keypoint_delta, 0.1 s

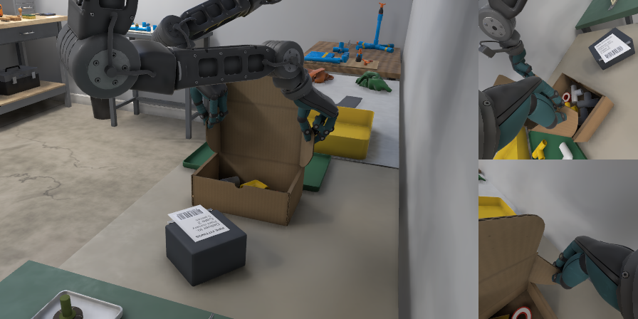R 180 340 917, -3 97 24, 99 -1 15, 0, tips 14 38 124, 25 49 125, 7 51 125, -10 43 56. L -55 338 993, 13 97 19, -81 -1 59, 0, tips 20 -39 124, 27 -52 124, 5 -49 121, -10 -42 56. Base. Camera 1330, 2 40 91, 100 -4 0

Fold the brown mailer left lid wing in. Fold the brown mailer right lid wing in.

R480504495508495517508495512t505529486i495487494m498485491r500499501 L512504482500496515502496520t500473487i493514493m500503499r500500500 B500500500
